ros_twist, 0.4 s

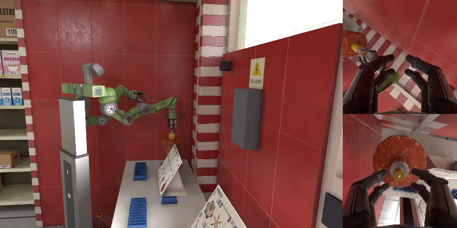R 669 -329 375, 0 0 -100, -51 -86 0, 50, tips 19 -33 147, 18 33 147, -18 33 147, -18 -33 147. L 545 -84 638, 89 -30 -35, 45 38 81, 23, tips 19 19 146, 18 -20 147, -18 -20 147, -18 20 147. Base. Camera -835 -1679 864, 73 66 -17, 67 -74 1

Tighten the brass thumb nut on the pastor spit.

right_twist: {linear: {x: -0.085, y: 0.017, z: 0.021}, angular: {x: 0.00, y: -0.01, z: 0.59}}
right_gripper: {position: 0.051}
right_thumb: {thumb_x: 0.000, thumb_y: 0.000, thumb_z: 0.000}
right_index: {index_x: 0.000, index_y: 0.000, index_z: 0.000}
right_middle: {middle_x: 0.000, middle_y: 0.000, middle_z: 0.000}
right_ring: {ring_x: 0.000, ring_y: 0.000, ring_z: 0.000}
left_twist: {linear: {x: -0.001, y: 0.000, z: 0.000}, angular: {x: 0.00, y: 0.00, z: 0.00}}
left_gripper: {position: 0.023}
left_thumb: {thumb_x: 0.000, thumb_y: 0.000, thumb_z: 0.000}
left_index: {index_x: 0.000, index_y: 0.000, index_z: 0.000}
left_middle: {middle_x: 0.000, middle_y: 0.000, middle_z: 0.000}
left_ring: {ring_x: 0.000, ring_y: 0.000, ring_z: 0.000}
cmd_vel: {linear: {x: 0.000, y: 0.000}, angular: {z: 0.000}}
